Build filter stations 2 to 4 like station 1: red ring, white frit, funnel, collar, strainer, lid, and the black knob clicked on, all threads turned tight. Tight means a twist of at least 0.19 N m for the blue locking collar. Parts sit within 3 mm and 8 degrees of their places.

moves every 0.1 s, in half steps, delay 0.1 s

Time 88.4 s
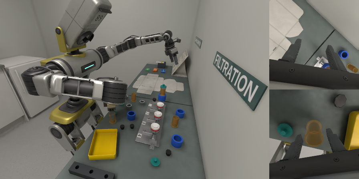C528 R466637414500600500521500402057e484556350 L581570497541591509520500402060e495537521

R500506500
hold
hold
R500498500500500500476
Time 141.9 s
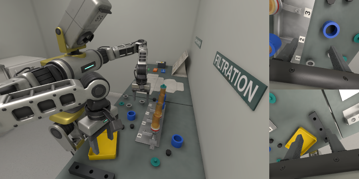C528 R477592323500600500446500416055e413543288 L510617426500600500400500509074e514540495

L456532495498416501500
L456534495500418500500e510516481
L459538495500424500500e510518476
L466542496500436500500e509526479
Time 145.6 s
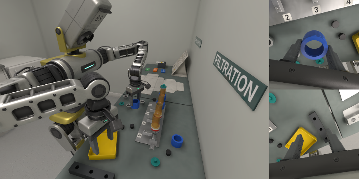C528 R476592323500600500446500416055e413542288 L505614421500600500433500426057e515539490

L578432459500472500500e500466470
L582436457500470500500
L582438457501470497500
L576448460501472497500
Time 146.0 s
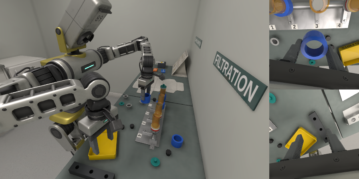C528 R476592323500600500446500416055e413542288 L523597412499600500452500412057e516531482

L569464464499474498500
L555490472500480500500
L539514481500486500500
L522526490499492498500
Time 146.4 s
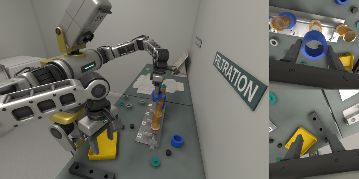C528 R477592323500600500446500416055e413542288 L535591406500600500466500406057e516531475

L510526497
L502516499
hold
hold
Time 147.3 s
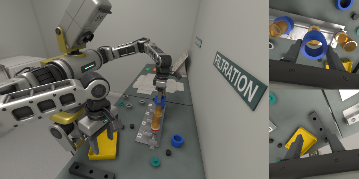C528 R476592323500600500446500416055e413542288 L538598405500600500470500405057e518534473

L500540500
L500534500
L500528500
L500528500
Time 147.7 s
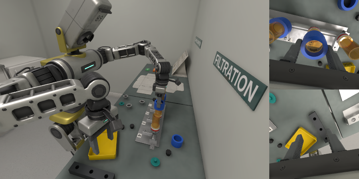C528 R477592323500600500446500416055e413542288 L538606405500600500470500405057e518538473

L500536500
L500544500
L500546500
L500540500
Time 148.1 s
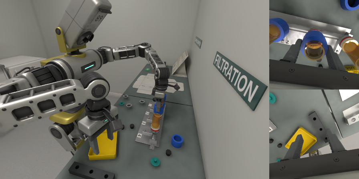C528 R477592323500600500446500416055e413542288 L538614405500600500470500405057e519542472

L500532500
L500522500
L500512500
L500504500
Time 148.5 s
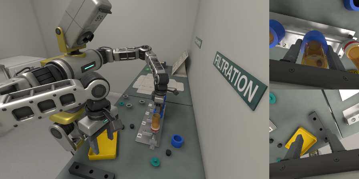C528 R477592323500600500446500416055e413542288 L538621405500600500470500405057e519546471

hold
hold
L498502501500548500500e500498500
L498502501500596500500
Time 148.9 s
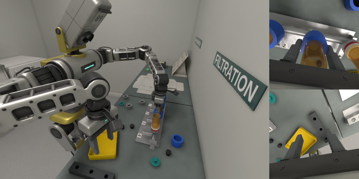C528 R476592323500600500446500416055e413542288 L538621405501600500467500406057e519546471

L498502501500620500500
L498502501500622500500
L498502501500620500500
L498502501500620500500e500500500
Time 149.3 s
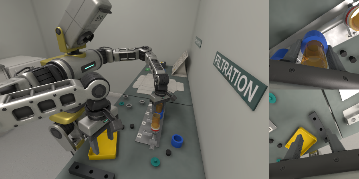C528 R477592323500600500446500416055e413542288 L539621405500600499407500463057e520547472

L498502501500622500500
L498502501500622500500
L498502501500620500500
L498502501500620500500
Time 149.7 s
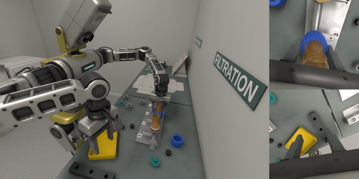C528 R477592323500600500446500416055e413542288 L539621405500600500412500548057e520547472

L498502501500620500500
L498502501500622500500
L498502501500622500500
L496502502500620500500e500500500
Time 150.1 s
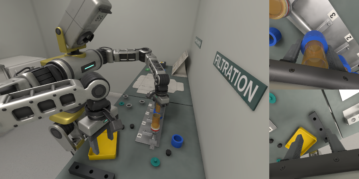C528 R477592323500600500446500416055e413542288 L539622405500600500481500598057e520549472

L496502502500620500500
L496502502500622500500
L496502502500622500500
L496502502500612500500
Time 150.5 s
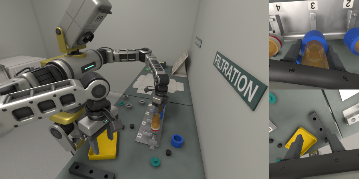C528 R477592323500600500446500416055e413543288 L539622404500600500564500577057e520550472

L496502502501572502500
L497502504501528502500
hold
hold
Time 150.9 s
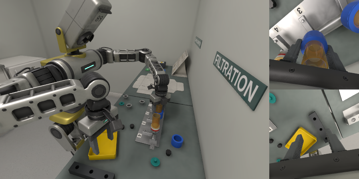C528 R477592323500600500446500416055e413543288 L539622404500600500590500543057e520551472

L500500500500500500500
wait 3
L500500500500500500510
L500500500500500500509
hold
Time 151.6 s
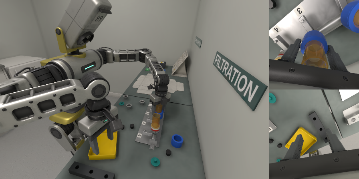C528 R477592323500600500446500416055e413543288 L539622404500600500590500543067e520551472

hold
L500500500500496500500
L498500501501460502500
L499502503501418502500
L498502501500392500500
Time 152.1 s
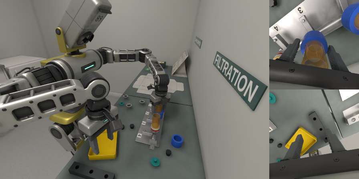C528 R477592323500600500446500416055e413543288 L539622404500600500585500553066e520551472

L500502500500386500500
L500500500500384500500
L500500500500384500500e500494500
L500500500500386500500
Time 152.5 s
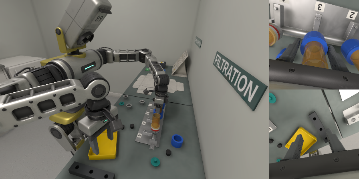C528 R477592323500600500446500416055e413543288 L538622405500600500521500598066e520551472

L500500500500386500500
L500500500500384500500
L500500500500384500500e500492496
L500500500500386500500
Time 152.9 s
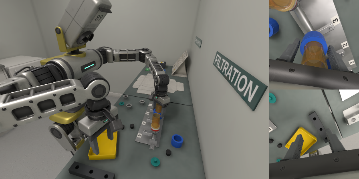C528 R477592323500600500446500416055e413543288 L538622405500600500433500574066e520549472

L500498500500386500500
L500498500500386500500
L500500500500384500500
L500500500500384500500
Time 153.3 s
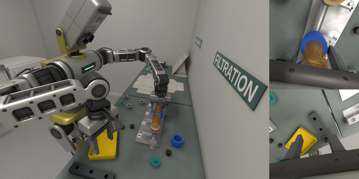C528 R477592323500600500446500416055e413543288 L539622405500600500401500510066e520549472

L500500500500386500500
L500500500500386500500e501490493
L500500500500384500500
L500500500500384500500
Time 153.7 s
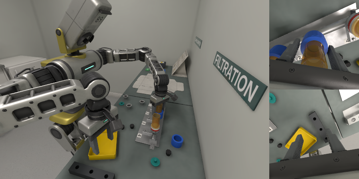C528 R477592323500600500446500416055e413543288 L538622405500600500426500433066e520548472

L498502501500386500500
L500500500500386500500
L500500500500384500500
L500500500500384500500
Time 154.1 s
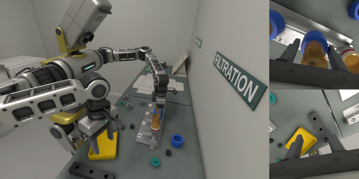C528 R476592323500600500446500416055e413543288 L538622405500600500511500401066e520547471

L500500500500388500500e500492496
L500500500500410500500
L500500500500438500486
L500500500501466502500
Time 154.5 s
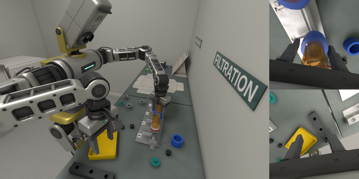C528 R477592323500600500446500416055e413543288 L538622405500600500570500429066e519546471

hold
hold
L498500501501504502500
L498500501501538502500
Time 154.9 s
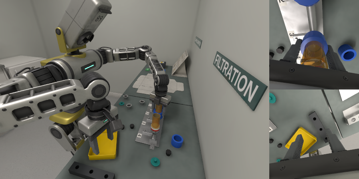C528 R477592323500600500446500416055e413543288 L539622404500600500580500440057e519546471

L498500501501584502500
L498500501500612500500
L498500501500618500500e501502497
L498500501502618499500
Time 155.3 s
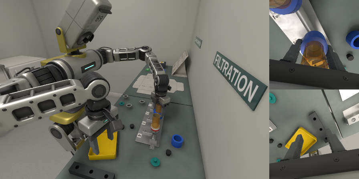C528 R477592323500600500446500416055e413543288 L539622404500600500531500405057e520547471

L498500501502620499500
L498500501500620500500
L498500501500618500500
L500500500502618499500
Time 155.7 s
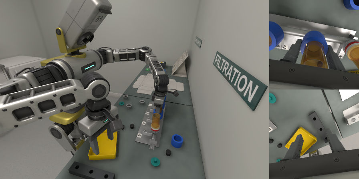C528 R477592323500600500446500416055e413543288 L539622405500600499457500410057e520548472

L500500500502620499500
L498500501500620500500e500500500
L498500501500618500500
L498500501500618500500
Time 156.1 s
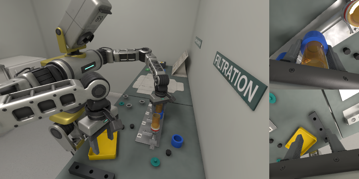C528 R477592323500600500446500416055e413543288 L539622405500600500403500474057e520549472

L498500501500620500500
L498500501500620500500
L498500501500620500500
L498500501500618500500e500498500
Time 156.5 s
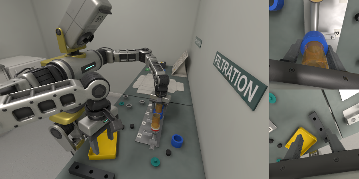C528 R477592323500600500446500416055e413543288 L539622405500600500418500557057e520550472

L498500501500618500500
L498500501500620500500
L498500501500620500500
L498500501500618500500
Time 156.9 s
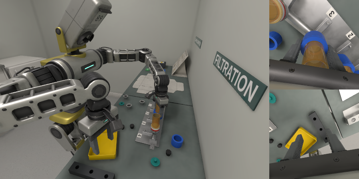C528 R477592323500600500446500416055e413542288 L539623404500600500501500600057e520551472

L498500501500618500500
L498500501500620500500
L498500501500616500500e500500500
L498500501500580500500
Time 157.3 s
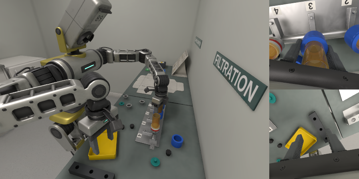C528 R477592323500600500446500416055e413542288 L539623404500600500577500564057e520551472

L498500501500534500500
hold
hold
L498500501500500500510
